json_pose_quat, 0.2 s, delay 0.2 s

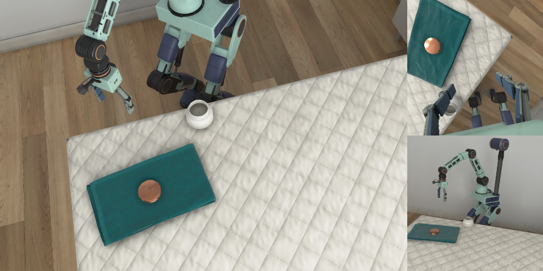R 555 45 871, 2 0 -100, 7 -100 0, 110. Camera 1014 790 2039, -37 -31 -88, -52 85 -8
{"arm": {"position": [0.555, 0.045, 0.871], "rotation": [0.002, -0.999, -0.036, -0.010], "gripper": 0.110}}

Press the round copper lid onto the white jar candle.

{"arm": {"position": [0.608, 0.109, 0.819], "rotation": [0.006, -0.997, -0.077, -0.028]}}
